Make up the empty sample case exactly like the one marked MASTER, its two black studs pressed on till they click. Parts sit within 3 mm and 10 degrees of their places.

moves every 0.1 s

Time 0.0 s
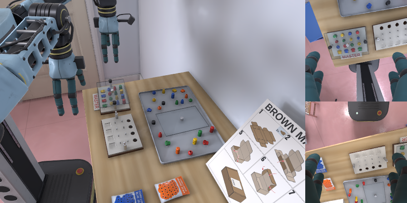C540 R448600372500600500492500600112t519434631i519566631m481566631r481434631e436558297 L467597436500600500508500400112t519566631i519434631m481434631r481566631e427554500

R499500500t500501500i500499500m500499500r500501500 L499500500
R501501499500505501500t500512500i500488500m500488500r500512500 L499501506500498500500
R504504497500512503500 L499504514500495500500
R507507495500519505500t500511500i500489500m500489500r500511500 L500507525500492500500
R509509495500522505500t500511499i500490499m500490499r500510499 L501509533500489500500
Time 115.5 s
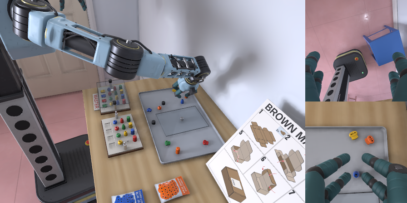C540 R540652442487587548597500525018t519483631i519517631m481517631r481483631e485575380 L389604582500600500600500507112t519566631i519434631m481434631r481566631e321565553

R499521498t500499500
R499519499
R499512500
R500506499
hold
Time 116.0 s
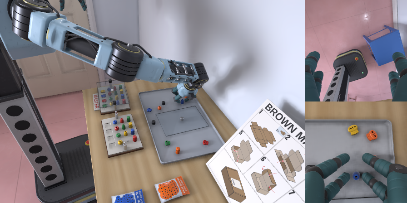C540 R540658441488587548597500525019t519482631i519518631m481518631r481482631e485578382 L389604582500600500600500507112t519566631i519434631m481434631r481566631e321565553

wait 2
Rt500505500i500494500m500495500r500505500
hold
Rt500505500i500494500m500495500r500505500
Rt500505500i500494500m500495500r500505500
Rt500505500i500494500m500495500r500505500
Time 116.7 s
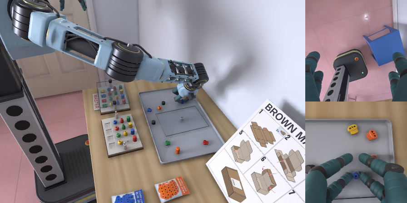C540 R540658441488587548597500525008t519487631i519512631m481513631r481486631e485578382 L389604582500600500600500507112t519566631i519434631m481434631r481566631e321565553

Rt500505500i500494500m500500499r500501500
Rt500505500i500495499m500500499r500500499
Rt500501500i500498499m500496499r500504499
R499499500t500503498i500494497m500490497r500510497
R499493500t500502498i500495497m500492498r500508497
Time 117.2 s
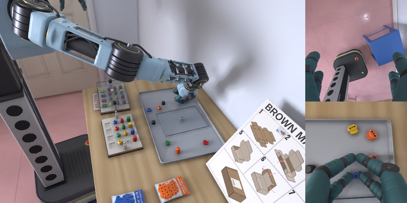C540 R540658441488587548597500525000t519493631i519507631m481513631r481487632e485578382 L389604582500600500600500507112t519566631i519434631m481434631r481566631e321565553

R498485498500501500500e502489493
R495473494500504500500i500496498r500507497
R488465486500508500500
R476468474500513500500
R465476462501516500500
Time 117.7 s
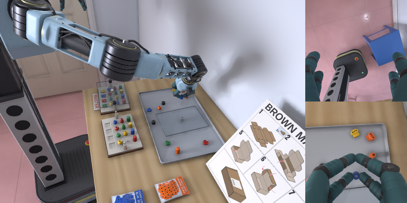C540 R537648438492587548598499517000t519493630i519506630m481512631r481488631e483571371 L389604583500600500600500507112t519566631i519434631m481434631r481566631e321565553

R457486455501517501500
R453492451501517501500
R452497451501517501500
R451499450501517501500
R451500450500518501500
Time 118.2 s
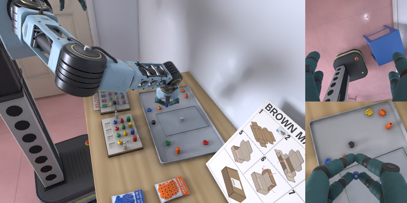C540 R519644418505587550600499492000t519493630i519506630m481512631r481488631e464562346 L389604582500600500600500507112t519566631i519434631m481434631r481566631e321565553

R452499450500518501500
R452500450500518501500e443477469
R453500451500517501500t500501500i500497499e441477475
R453501451501517501500
R453502452501517501500
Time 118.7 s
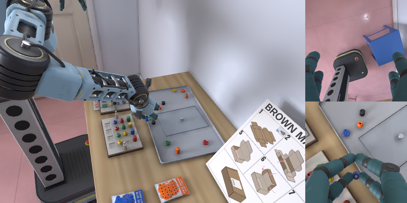C540 R500644398518587547594499467000t519492631i519506631m481512631r481488631e440553333 L389604582500600500600500507112t519566631i519434631m481434631r481566631e321565553

R457505455500516501500t500502499
R462509460500514501500
R473516471500512501500
R483520481500509501500i500496498
R492516490
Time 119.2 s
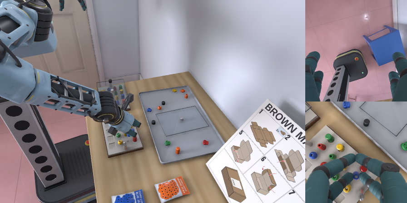C540 R485649383526586543586500448000t519492631i519506631m481512631r481488631e426546332 L389604582500600500600500507112t519566631i519434631m481434631r481566631e321565553

hold
hold
hold
hold
hold
R500503499
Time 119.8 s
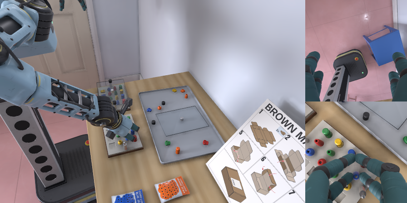C540 R485651381526587542585500447000t519492631i519505630m481512631r481488631e427546332 L389604582500600500600500507112t519566631i519434631m481434631r481566631e321565553

R500505499
R499507499
R499508499
R500509500
R500508500
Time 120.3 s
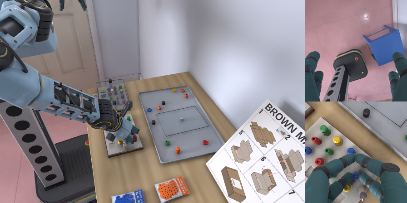C540 R485654381526587542585500447000t519492631i519505630m481512631r481488631e429548332 L389604582500600500600500507112t519566631i519434631m481434631r481566631e321565553

R500506500
Ri500497499
hold
Rr500507498
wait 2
Ri500498499m500495498r500506498
Rt500497500i500503500m500499499r500502499
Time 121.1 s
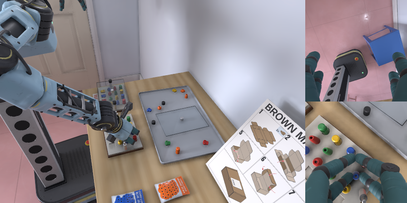C540 R485655381526587542585500447000t519492631i519506631m481512631r481488632e430548332 L389604582500600500600500507112t519566631i519434631m481434631r481566631e321565553

Rt500493500i500509500m500503499r500497499
Rt500492501i500510501m500504500r500496500
Rm500504500r500496500
hold
Ri500502500r500499500
Rt500499500
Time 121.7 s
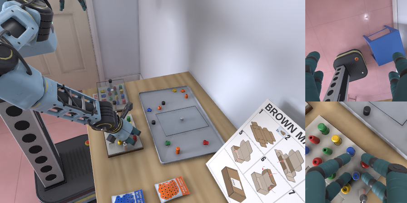C540 R485655381526587542585500447016t519484631i519516631m481517631r481483631e430548332 L389604582500600500600500507112t519566631i519434631m481434631r481566631e321565553

R499496500
R499490500
R499481499e484494500
R500472499e477490500
R500466500e474488501
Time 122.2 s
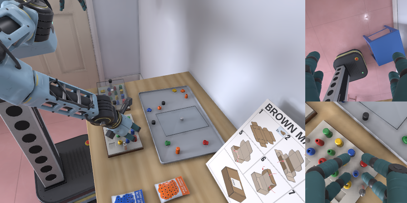C540 R484650381526587542585500447017t519483631i519516631m481517631r481483631e425546332 L389604582500600500600500507112t519566631i519434631m481434631r481566631e321565553

R500465500e475487502
R500472500e480490502
R500483500e487495501
hold
hold
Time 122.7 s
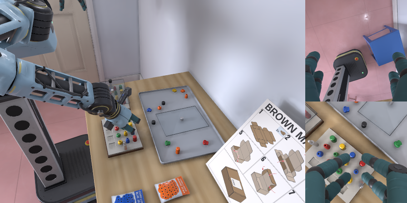C540 R484640381526587542585500447017t519483631i519516631m481517631r481483631e418542332 L389604582500600500600500507112t519566631i519434631m481434631r481566631e321565553

hold
hold
Rt500493502i500507502m500507502r500493502
Rt500477504i500523504m500523504r500477504
Rt500462502i500539502m500538502r500461502
Rt500461498i500541498m500542498r500459498
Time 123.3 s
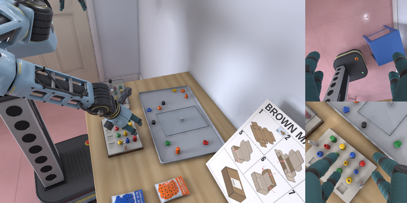C540 R484640381526587542585500447072t519454635i519542635m481543635r481457636e418543332 L389604582500600500600500507112t519566631i519434631m481434631r481566631e321565553

Rt500472496i500531496r500470496
Rr500483496
Rt500495498m500507498
hold
R501500500500501500500t500505499i500495499m500495499r500505499
R507500500500503500500t500512500i500489500m500489500r500512500
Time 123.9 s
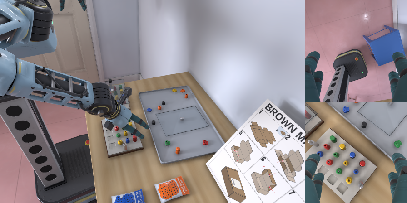C540 R485640381527587542585500447112t519436631i519565631m481565631r481435631e418543332 L389604582500600500600500507112t519566631i519434631m481434631r481566631e321565553

R513500500500506500500t500512500i500489500m500489500
R518500500499509500500t500512500i500489500m500489500r500511500
R520500500499511500500t500512499i500489499m500489499r500511499
R520500500499512500500t500512493i500489498m500489498r500511497
R521499500500512500500t500513487i500489492m500489491r500511491
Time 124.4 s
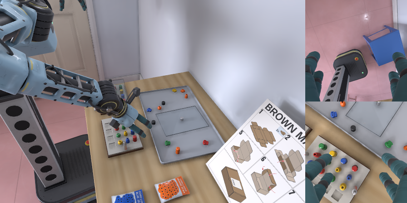C540 R492640381531587538577500437075t519456629i519547631m481547631r481453631e424542332 L389604582500600500600500507112t519566631i519434631m481434631r481566631e321565553

R521499500500512500500t500516483i500486485m500485485r500515484
R520500499499512500500t500513486i500484483m500485483r500515483
R520500499499512500500t500510490i500487486m500487486r500513487
R520500499499513500500t500508495i500491490m500491490r500509491
R521500500499513500500t500509498i500492494m500492495r500509495
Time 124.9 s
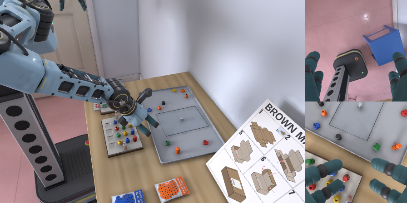C540 R500640381536588531565500424036t519475610i519527612m481527612r481473612e430544332 L389604582500600500600500507112t519566631i519434631m481434631r481566631e321565553

R521500499499513500500i500492497m500491497r500509497
R520500499499512500500t500505500i500491499m500491499r500509499
R520500499500512500500t500503499i500498499m500498499r500501499
R520501499500512500500t500505498i500496498m500497498r500503498
R520502499500513500500t500501499i500498499m500499499r500502499
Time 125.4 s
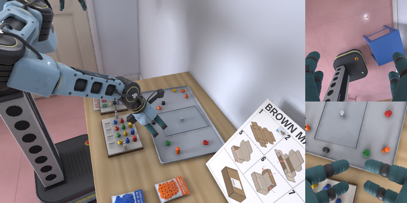C540 R509640380541588524550500414019t519484609i519519609m481519609r481481609e435548333 L389604582500600500600500507112t519566631i519434631m481434631r481566631e321565553

R519502499499513501500t500501499i500496498m500495498r500505498
R519503499499513501500t500499500i500500501m500499500r500500501
R519504499499512500500t500502499i500498499m500498499r500502499
R519505499500512500500t500499501i500500501m500500501r500500501
R518507499500512500500r500500501
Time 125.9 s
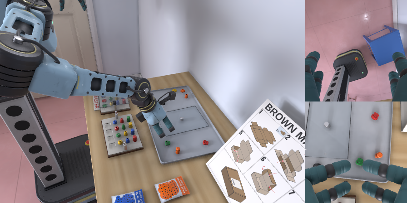C540 R518642380543589515534500406015t519486608i519516608m481516608r481484608e442552334 L389604582500600500600500507112t519566631i519434631m481434631r481566631e321565553

R517508499500513501500i500500501
R516510499499513501500m500500501
R514512499499513500500
R511515499500512500500
R508517499500512500500
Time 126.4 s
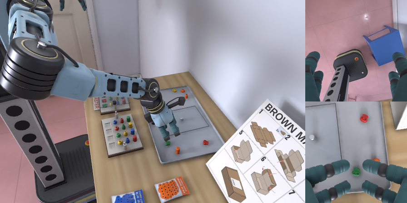C540 R524647379544589507516500401016t519484609i519516609m481516609r481484609e449556336 L389604582500600500600500507112t519566631i519434631m481434631r481566631e321565553

R504518499500512500500
R502518499500512500500
R500517499500510501500
R499514499500508501500
R499509499
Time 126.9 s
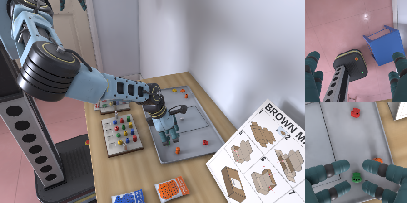C540 R526654379544590500500500400016t519484609i519516609m481516609r481484609e455559339 L389604582500600500600500507112t519566631i519434631m481434631r481566631e321565553

hold
hold
R499500500
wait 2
R498508500
R498516500500499499500
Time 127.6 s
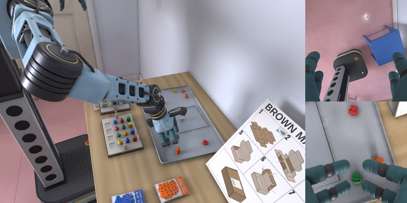C540 R526656379544590499499500400016t519484609i519516609m481516609r481484609e456560340 L389604582500600500600500507112t519566631i519434631m481434631r481566631e321565553

R498520500
R498519499
R499512500
R499506499
hold
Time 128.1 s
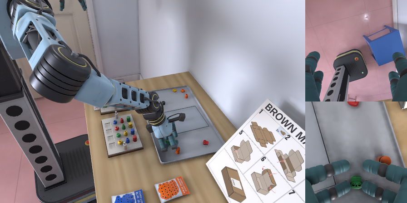C540 R525663379544590500499500400016t519484609i519516609m481516609r481484609e459562342 L389604582500600500600500507112t519566631i519434631m481434631r481566631e321565553

hold
hold
Rt500505500i500495500m500495500r500505500
hold
Rt500505500i500495500m500495500r500505500
Rt500505500i500495500m500501500r500499500
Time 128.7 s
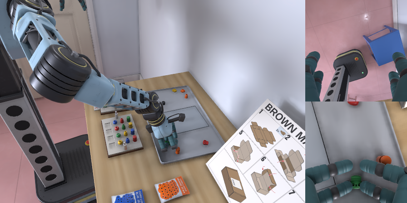C540 R525663379544590500499500400007t519489609i519512609m481513610r481487610e459562342 L389604582500600500600500507112t519566631i519434631m481434631r481566631e321565553

Rt500505500i500495500m500500499r500500499
Rt500505500i500495500m500500499r500500499
Rt500504500i500495500
Rt500500499i500499499m500498499r500502499
R499499500i500499498m500497498r500503498
R499498500t500500499r500503499
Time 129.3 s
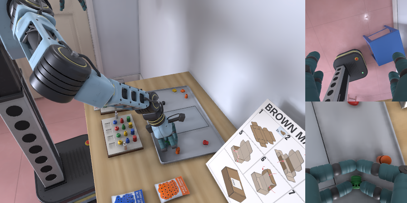C540 R525663379544590500499500400000t519493608i519507608m481513609r481487609e459562342 L389604582500600500600500507112t519566631i519434631m481434631r481566631e321565553

R500497500t500502500i500498499m500496499r500504499
R500497500t500504499i500496498m500493497r500507497
R499496499t500502498i500497498m500495497r500505497
R499494499t500501499i500498499m500496498r500504498
R499491500500497500500
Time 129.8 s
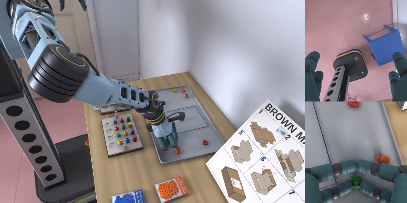C540 R525661379544590500500500400000t519494608i519507608m481513610r481487610e458561341 L389604582500600500600500507112t519566631i519434631m481434631r481566631e321565553

R500487500500492500500
R499484501500486500500
R499482502500481500500
R497483501500478500500
R495484501500476500500
